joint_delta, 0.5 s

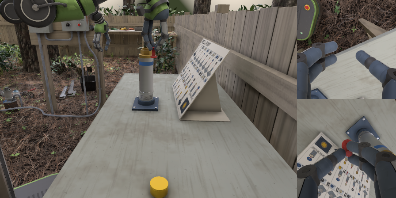R joints 10 3 112 -33 -96 -124, 478 -340 270, 0 6 -100, -27 96 6, 2, tips 0 -10 146, 12 9 147, -12 9 147. L joints -4 -1 103 -16 -65 -154, 521 221 192, 0 0 -100, 94 34 0, 29, tips 0 24 145, 12 -23 147, -12 -23 146. Torso joints 816. Base. Camera 34 -935 365, 54 76 -37, 82 -57 1

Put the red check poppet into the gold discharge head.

R370575497499438470498t500503499i500498499m500498499 L500499501500500500501t500501500i500499500m500499500
